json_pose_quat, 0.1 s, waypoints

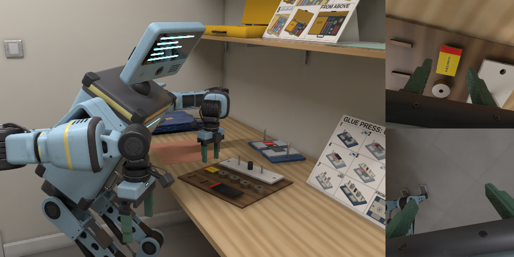R 354 -507 143, 0 0 -100, 0 -100 0, 110. L 370 165 68, 0 0 -100, 53 85 0, 57. Base. Camera 698 -1227 613, -27 92 -28, 96 28 0
{"right": {"position": [0.354, -0.507, 0.143], "rotation": [0.000, 1.000, 0.000, 0.000], "gripper": 0.110}, "left": {"position": [0.370, 0.165, 0.068], "rotation": [0.002, -0.274, -0.962, 0.000], "gripper": 0.057}, "base": [0.000, 0.000, 0.000]}

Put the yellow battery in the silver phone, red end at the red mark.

{"left": {"position": [0.373, 0.162, 0.038], "rotation": [0.001, -0.276, -0.961, 0.000]}}
